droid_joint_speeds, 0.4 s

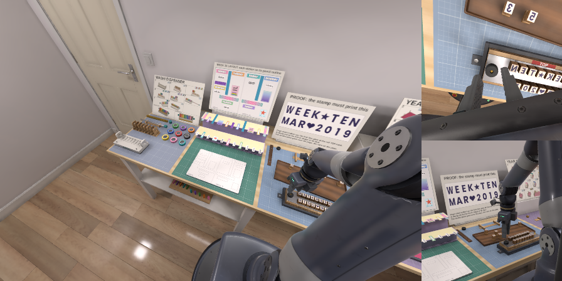R joints 12 25 108 0 46 139, 406 -73 81, 1 0 -100, 48 -88 0, 32. Torso joints 465. Base. Camera 16 181 686, 65 24 -72, 35 -94 0

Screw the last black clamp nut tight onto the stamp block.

[-0.14, 0.14, -0.63, 0.00, 0.49, -1.19, 0.69, 0.000, 0.000, 0.000, 0.000]
